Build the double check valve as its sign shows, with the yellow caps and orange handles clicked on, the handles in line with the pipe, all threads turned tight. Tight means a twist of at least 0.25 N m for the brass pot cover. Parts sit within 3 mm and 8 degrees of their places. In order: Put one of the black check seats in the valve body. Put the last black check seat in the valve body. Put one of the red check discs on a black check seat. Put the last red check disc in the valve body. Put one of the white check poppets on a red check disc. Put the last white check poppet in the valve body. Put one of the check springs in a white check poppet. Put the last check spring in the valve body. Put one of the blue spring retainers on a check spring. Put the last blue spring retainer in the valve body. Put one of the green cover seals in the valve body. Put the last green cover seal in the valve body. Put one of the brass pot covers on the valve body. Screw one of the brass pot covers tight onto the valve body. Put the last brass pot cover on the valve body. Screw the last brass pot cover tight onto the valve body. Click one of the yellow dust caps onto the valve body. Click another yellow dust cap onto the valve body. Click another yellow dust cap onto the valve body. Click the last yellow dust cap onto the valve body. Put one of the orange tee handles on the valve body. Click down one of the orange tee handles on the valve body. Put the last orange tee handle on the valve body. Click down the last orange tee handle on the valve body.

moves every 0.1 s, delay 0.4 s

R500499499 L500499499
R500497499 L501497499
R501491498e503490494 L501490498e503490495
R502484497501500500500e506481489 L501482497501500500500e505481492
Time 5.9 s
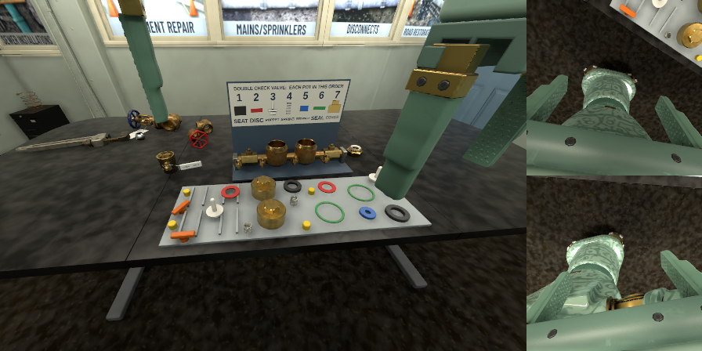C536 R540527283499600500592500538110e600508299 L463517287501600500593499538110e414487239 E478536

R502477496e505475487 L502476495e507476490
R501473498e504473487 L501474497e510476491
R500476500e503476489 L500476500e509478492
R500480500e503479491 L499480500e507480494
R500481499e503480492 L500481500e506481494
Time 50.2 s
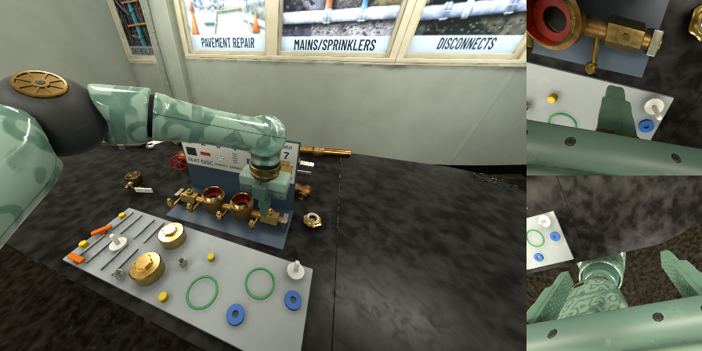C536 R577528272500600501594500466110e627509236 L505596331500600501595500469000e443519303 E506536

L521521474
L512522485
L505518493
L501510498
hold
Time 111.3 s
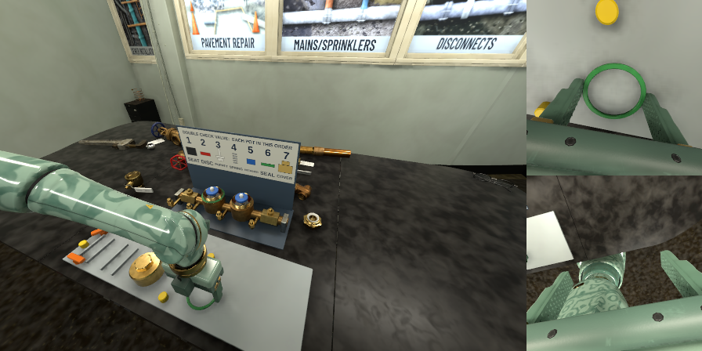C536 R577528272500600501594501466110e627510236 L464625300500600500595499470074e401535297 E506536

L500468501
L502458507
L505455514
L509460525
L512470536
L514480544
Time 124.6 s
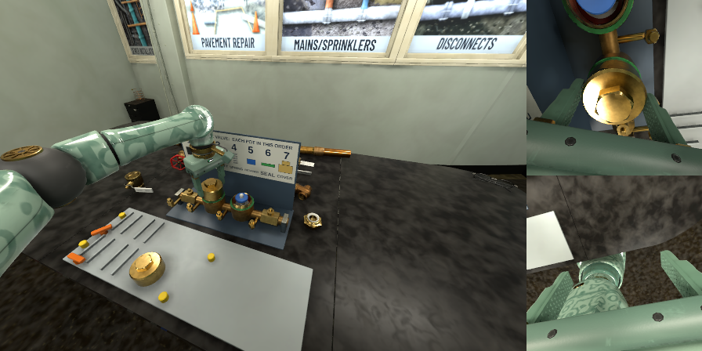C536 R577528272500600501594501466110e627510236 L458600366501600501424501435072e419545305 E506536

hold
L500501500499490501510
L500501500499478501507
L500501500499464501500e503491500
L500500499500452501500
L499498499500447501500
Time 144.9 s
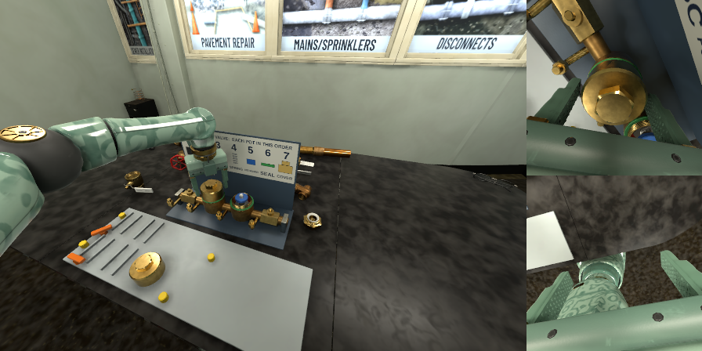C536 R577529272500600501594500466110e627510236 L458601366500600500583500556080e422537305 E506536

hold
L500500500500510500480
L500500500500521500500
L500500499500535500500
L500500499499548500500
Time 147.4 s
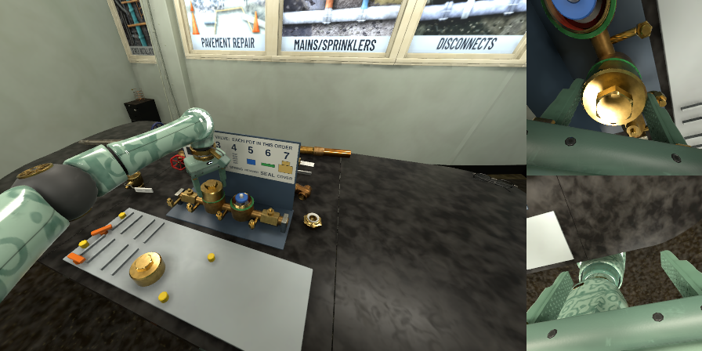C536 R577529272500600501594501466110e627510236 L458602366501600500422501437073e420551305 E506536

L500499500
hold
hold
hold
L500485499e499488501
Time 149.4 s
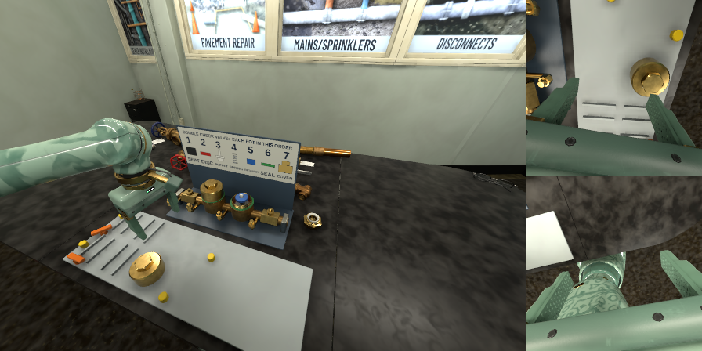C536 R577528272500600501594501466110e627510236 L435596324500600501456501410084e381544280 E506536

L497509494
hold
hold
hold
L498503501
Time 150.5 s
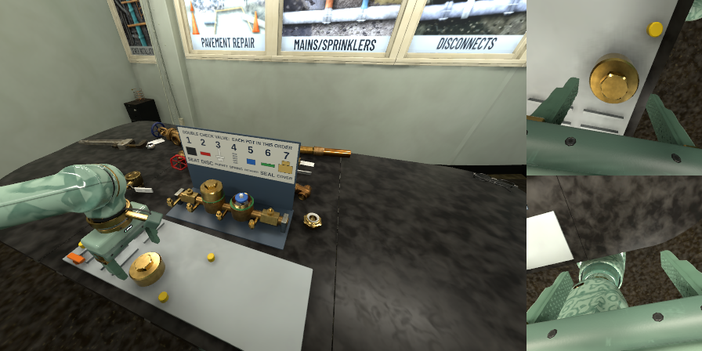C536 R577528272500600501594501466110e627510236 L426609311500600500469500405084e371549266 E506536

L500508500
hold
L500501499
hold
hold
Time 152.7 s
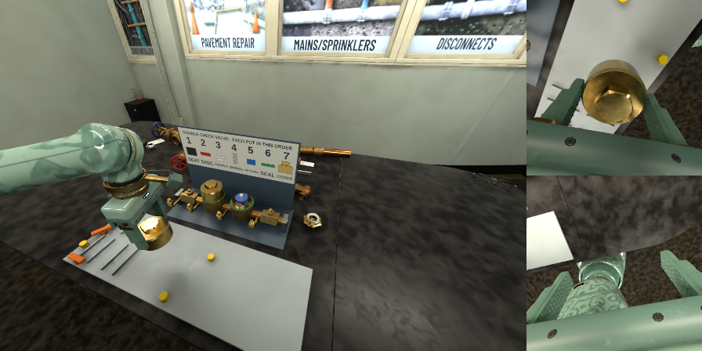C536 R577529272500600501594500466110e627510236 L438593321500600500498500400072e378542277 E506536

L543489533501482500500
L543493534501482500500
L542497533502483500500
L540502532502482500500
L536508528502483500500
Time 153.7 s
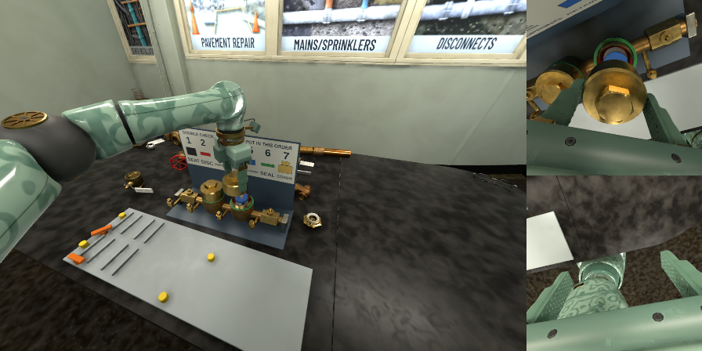C536 R577529272500600501594500466110e627510236 L482586356500600499561500420072e428532305 E506536

hold
L499505499
L499511499
L499514500
L499513500
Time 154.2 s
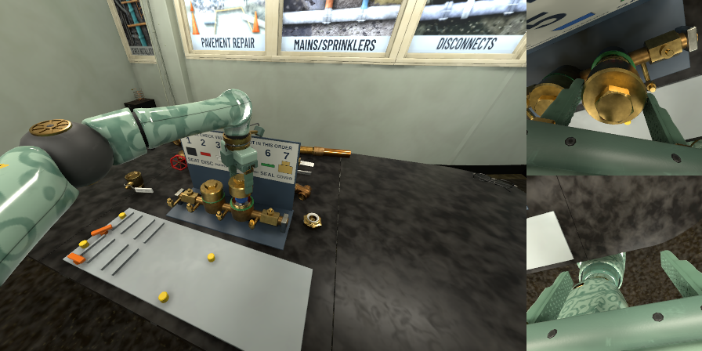C536 R577529272500600501594501466110e627510236 L484589358500600500561500421072e433535306 E506536

L499512499
L500511498
L500507499
L500503500
hold
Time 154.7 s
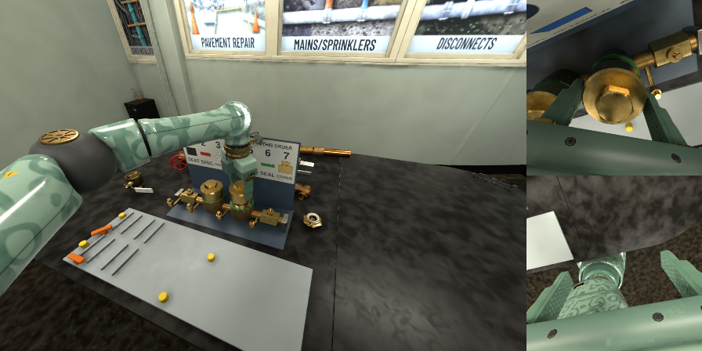C536 R577529272500600501594501466110e627510236 L483597358500600500561500421072e433539307 E506536

hold
hold
L500500499500519500500
L500500499500538500500
L500500499500544499500
L500500499500544499500
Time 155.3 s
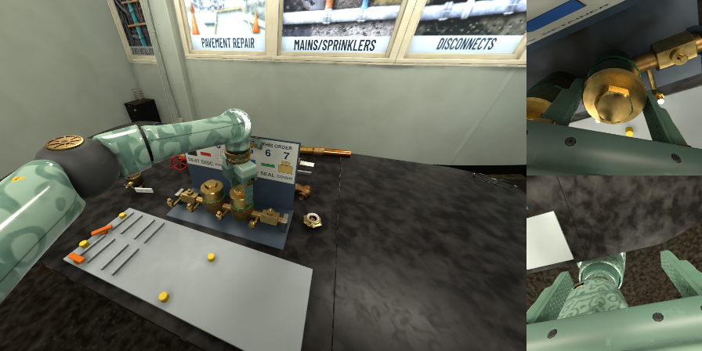C536 R577529272500600501594501466110e627510236 L483600358500600500561500421072e432541307 E506536

L500500499500543499500e499506501
L500500499499544500500
L500500499499544500500
L500500499499544500500
L500500499499544500500
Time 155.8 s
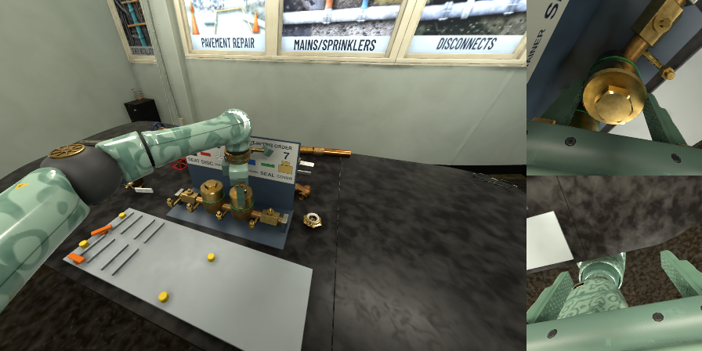C536 R577529272500600501594501466110e627510236 L483600358500600500503500400072e432545307 E506536

L500500499499540500500
L500499499499525500500
hold
hold
hold
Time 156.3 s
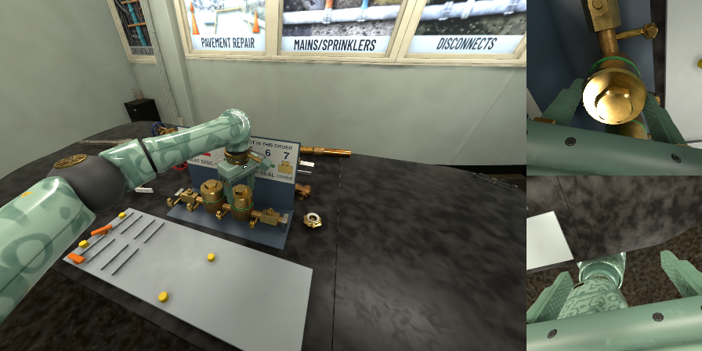C536 R577529272500600501594501466110e627510236 L483600358500600501427501432072e432550307 E506536

L500501499499490500510
L500501499499479500507
L500501499499465500500
L500499499500452500500
L500499499500447500500
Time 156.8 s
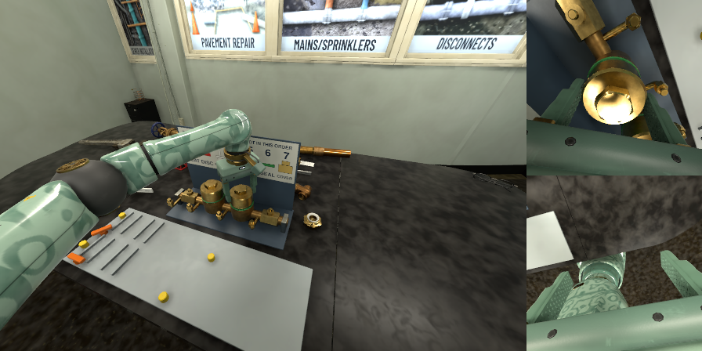C536 R577529272500600501594501466110e627510236 L483600358500600501414501450072e432551307 E506536

L499499499500446501500e500486500
L499499500500446501500
L500499500501446500500
L500499499501446500500
L499499499500447500500
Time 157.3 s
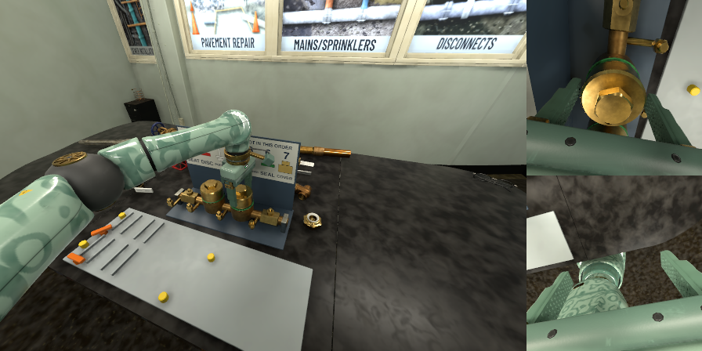C536 R577529272500600501594500466110e627510236 L483600358501600500469500405079e431548307 E506536

L499499500500446500500
L500499500500446500500e503486499
L500499499500447500500
L500499499501446500500
L500499500501446500500
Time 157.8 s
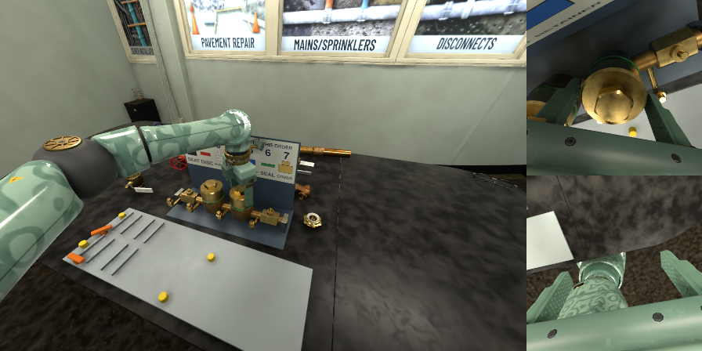C536 R577528272500600501594501466110e627510236 L483600358500600500566500425079e432541307 E506536

L500499500500446500500
L500499499500447500500
L499499499501447501500
L499499500501447501500
L500500499500450500500
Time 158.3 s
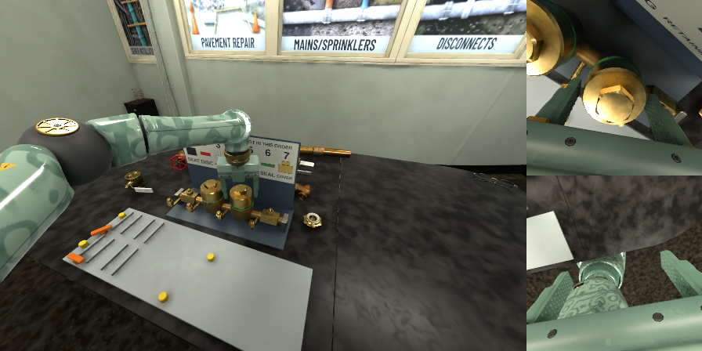C536 R577528272500600501594500466110e627510236 L483600358500600500596500529079e434533306 E506536

L500499499500469500500
hold
L500499500500499500500
hold
hold
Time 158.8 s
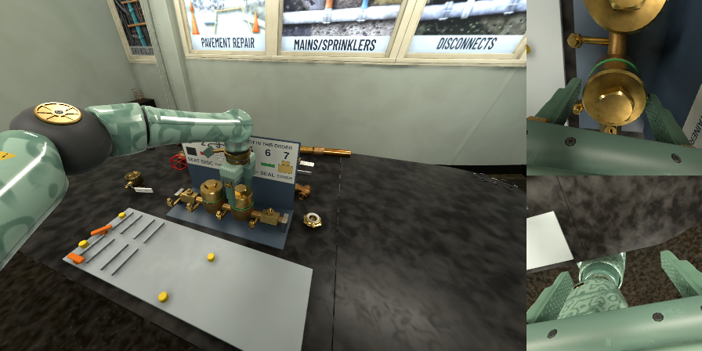C536 R577528272500600501594500466110e627510236 L483600358500600500531501595079e436529306 E506536

L500499499501509500480
L500500499500521500500
L500500499499536499500
L500500499499548499500
L500500499499553500500
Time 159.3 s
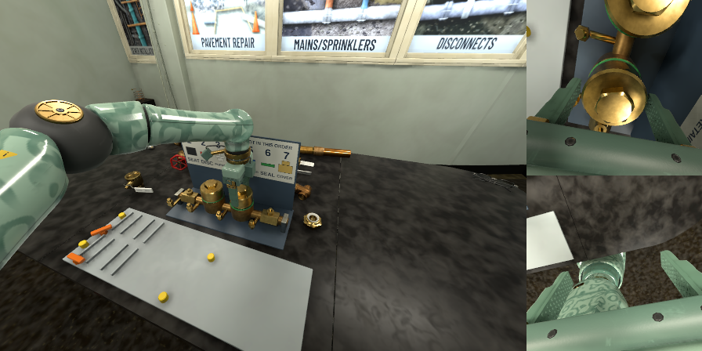C536 R577528272500600501594501466110e627510236 L483600358500600499527501596079e436529306 E506536

L500500498499554500500
L500500498499554500500
L500500498499553500500
L500500498499553500500
L500500498499553500500
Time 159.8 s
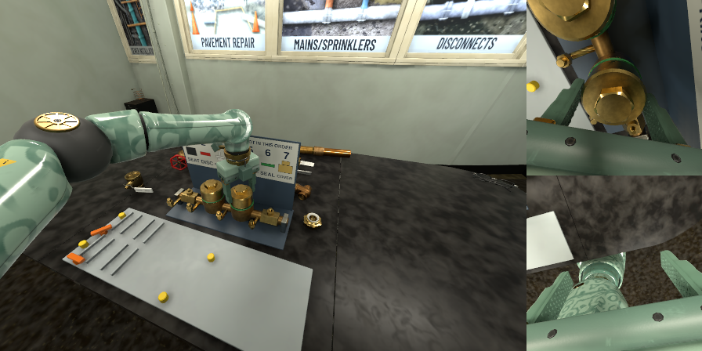C536 R577528272500600501594501466110e627510236 L483600358500600501584500554072e434534306 E506536

L500500498498554500500
L500500498498554500500e501508500
L500500498499553500500
L500500498499554500500
L500500498499554500500
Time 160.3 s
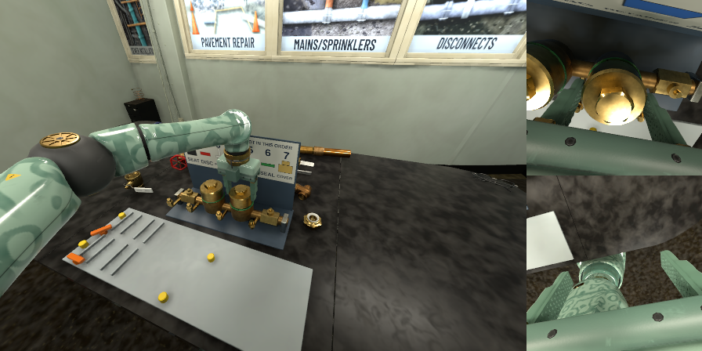C536 R577528272500600501594501466110e627510236 L483600358500600501584500446072e432542307 E506536

L500500498499554500500
L500500499499554500500
L500500499498553500500
L500500499498553500500
L500500499498549500500
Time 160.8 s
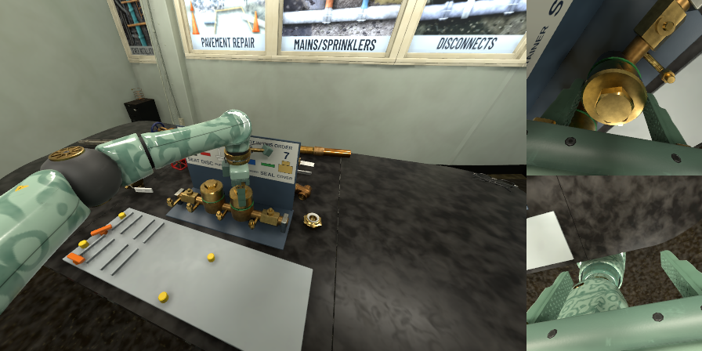C536 R577528272500600501594501466110e627510236 L483600358500600501506501400072e431546307 E506536

L500500499499531501500
L500500499499510501500
hold
L500500499499500501500
L500500499499499501510
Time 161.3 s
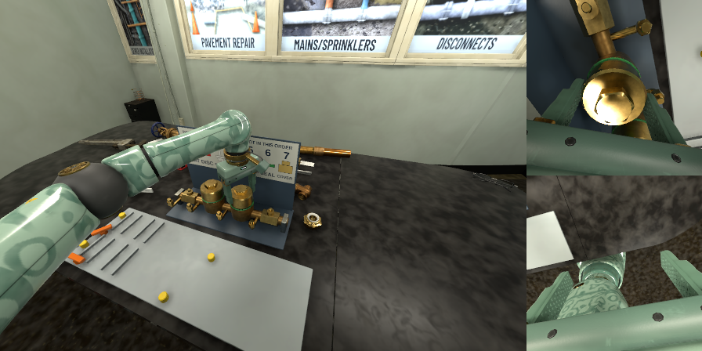C536 R577528272500600501594501466110e627510236 L483600358501600501419501442072e432553307 E506536

L500500499499491501508
L500500499499480501500
L500499499500464501500
L500498499500452501500
L499499500500448500500e499486501
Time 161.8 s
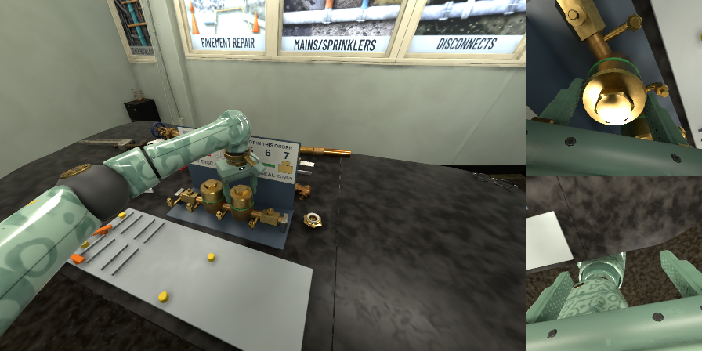C536 R577528272500600501594500466110e627510236 L483600358501600501415501447082e432553307 E506536

L499499500500446500500
L499499499500446500500
L500499499501446500500
L500499500501447501500
L499500500500447500500
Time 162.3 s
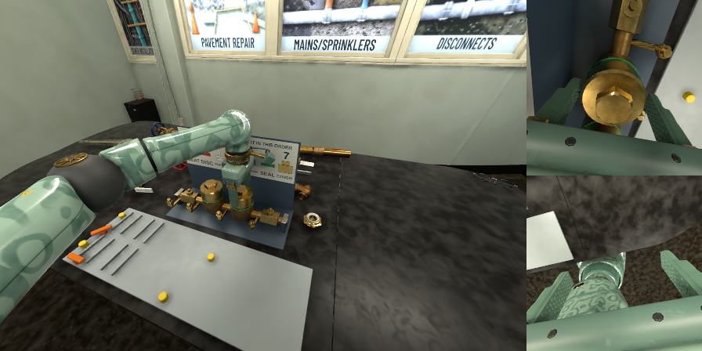C536 R577528272500600501594500466110e627510236 L483600358500600500489500401080e432547307 E506536

L500499499500446500500
L499499499500446500500
L500499500501446500500
L500499500501446500500e503486499
L500499499500447500500
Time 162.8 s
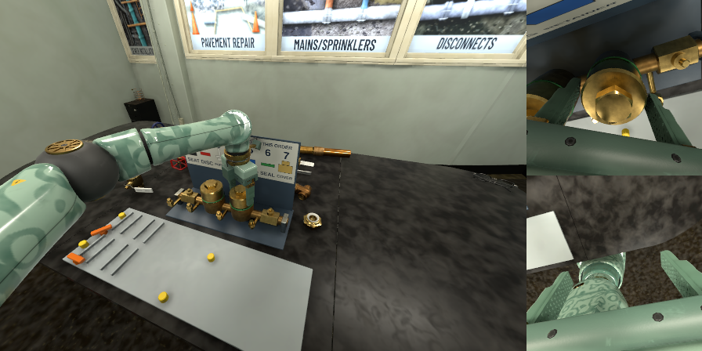C536 R577528272500600501594501466110e627510236 L483600358500600500573500432080e432543307 E506536

L500499499500447500500
L499500499500446500500
L499499500501446500500
L500499500501447501500
L500499499500450500500e507487499
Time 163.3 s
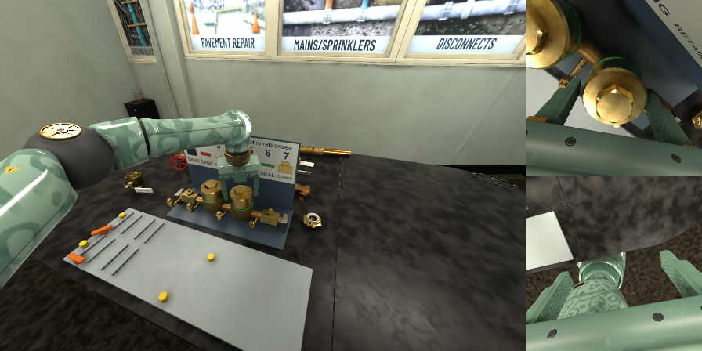C536 R577529272500600501594500466110e627510236 L483601358500600500596500529080e433537307 E506536

L500499499500469500500
hold
hold
L500499500
hold
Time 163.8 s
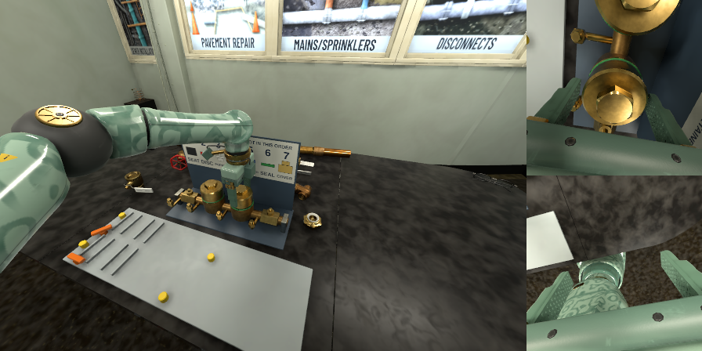C536 R577528272500600501594501466110e627510236 L483600358500600500530500595080e435530306 E506536

L500499499500502500480
L500500499500509500500
L500500499500520500500
L500500499500535500500
L500500499500548500500
L500500499499553499500
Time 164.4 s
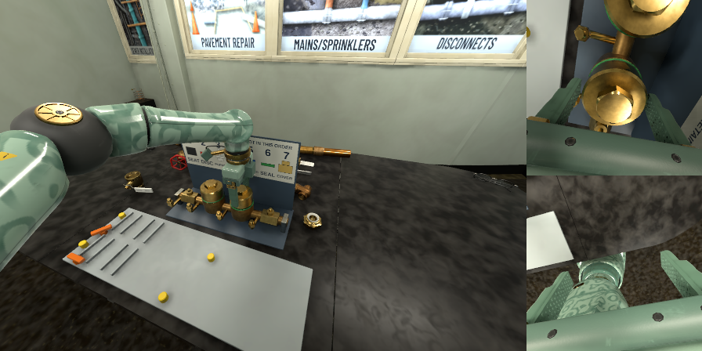C536 R577528272500600501594501466110e627510236 L483600358500600500528500596072e436529306 E506536

L500500499499554499500
L500500498499553500500
L500500498499553500500e497509500
L500500498499555500500
L500500498499554500500
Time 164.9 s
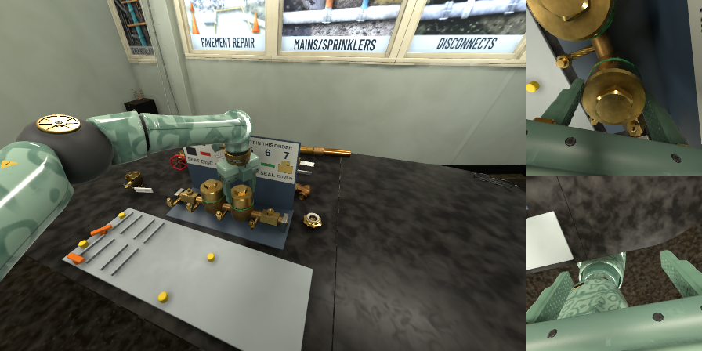C536 R577528272500600501594501466110e627510236 L483600358500600500584500554072e434534306 E506536

L500500498498553500500
L500500498498553500500
L500500498499553500500
L500500498499554500500
L500500498498554500500
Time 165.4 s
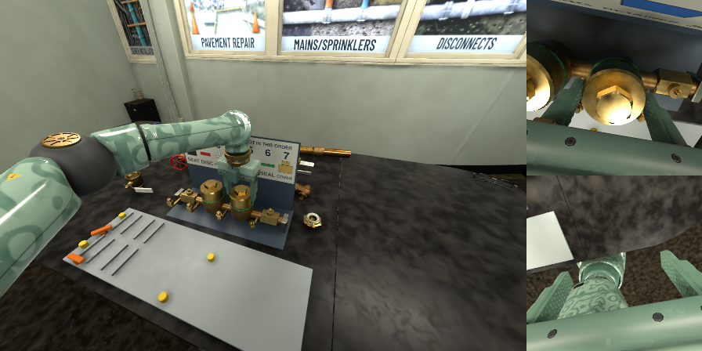C536 R577529272500600501594501466110e627510236 L483600358500600501589501454072e432541307 E506536

L500500498498554500500e501507500
L500500499498553500500
L500500499498553500500
L500500499498553500500
L500500499498550501500
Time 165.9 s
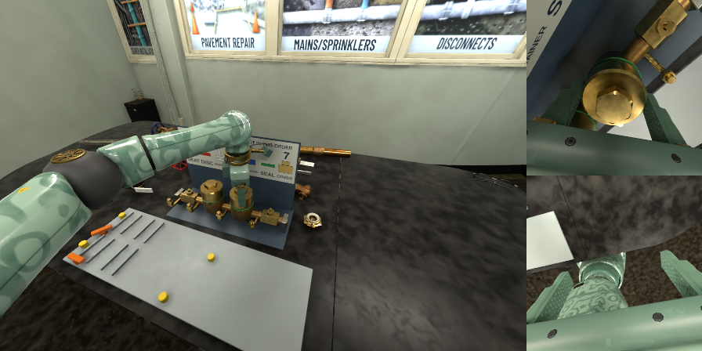C536 R577529272500600501594501466110e627510236 L483601358500600501506501400072e431547307 E506536

L500499499498531501500
hold
hold
L500499499499500501500
hold
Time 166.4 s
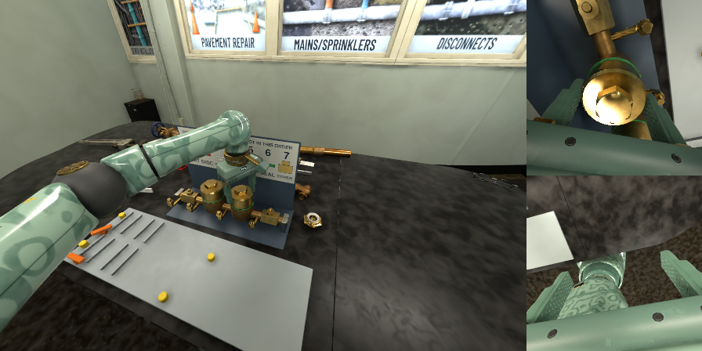C536 R577528272500600501594501466110e627510236 L483600358501600501416502446072e432553307 E506536

hold
L500499499499490501510
L500499499499478501508
L500499499499464502500
L499500499500453501500
L500500499500447500500
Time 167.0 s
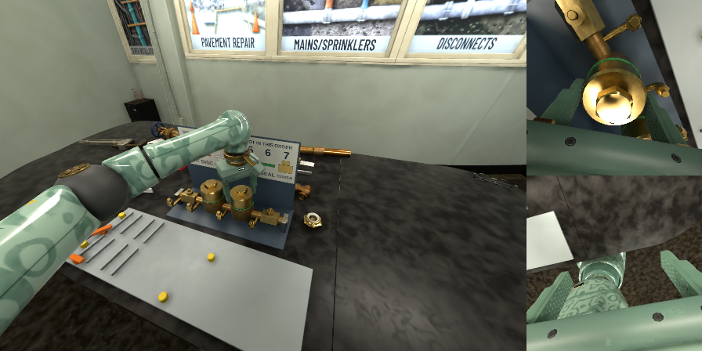C536 R577528272500600501594500466110e627509236 L483600358501600501415502448072e431553307 E506536

L499499500500446500500
L499499500500446500500
L500499500500446501500
L500499499500447501500e501486499
L500499499501446500500
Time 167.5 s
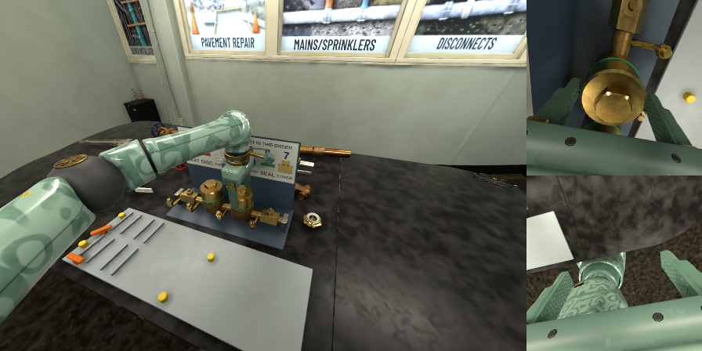C536 R577528272500600501594500466110e627510236 L483601358500600500489500401080e432548307 E506536

L500499499501446500500
L499500500500447500500
L500499500500447500500
L500499499501447500500
L500499499501446500500
